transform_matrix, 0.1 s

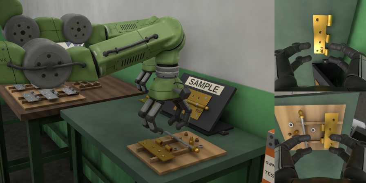R 541 -59 70, 0 0 -100, -94 -35 0, 42, tips 18 -29 131, 18 29 130, -18 29 131, -18 -29 130. L 604 360 49, 0 0 -100, 94 34 0, 42, tips 18 29 131, 18 -29 130, -18 -29 130, -18 29 130. Base. Camera 323 -847 415, 17 95 -28, 98 -18 0
right matrix: 0.350 -0.937 -0.001 0.541 -0.937 -0.350 -0.004 -0.059 0.003 0.003 -1.000 0.070; gripper: 0.042; thumb: 0.018 -0.029 0.131; index: 0.018 0.029 0.130; middle: -0.018 0.029 0.131; ring: -0.018 -0.029 0.130
left matrix: -0.342 0.940 -0.004 0.604 0.940 0.342 0.002 0.360 0.003 -0.004 -1.000 0.049; gripper: 0.042; thumb: 0.018 0.029 0.131; index: 0.018 -0.029 0.130; middle: -0.018 -0.029 0.130; ring: -0.018 0.029 0.130
base: 0.000 0.000 0.000

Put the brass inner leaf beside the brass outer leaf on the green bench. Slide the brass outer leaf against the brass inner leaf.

right matrix: 0.349 -0.937 -0.001 0.540 -0.937 -0.349 -0.004 -0.059 0.003 0.003 -1.000 0.069; gripper: 0.038; thumb: 0.018 -0.026 0.131; index: 0.018 0.026 0.130; middle: -0.018 0.026 0.131; ring: -0.018 -0.026 0.130
left matrix: -0.342 0.940 -0.004 0.605 0.940 0.342 0.002 0.360 0.004 -0.003 -1.000 0.047; gripper: 0.038; thumb: 0.018 0.026 0.131; index: 0.018 -0.026 0.130; middle: -0.018 -0.026 0.130; ring: -0.018 0.026 0.130
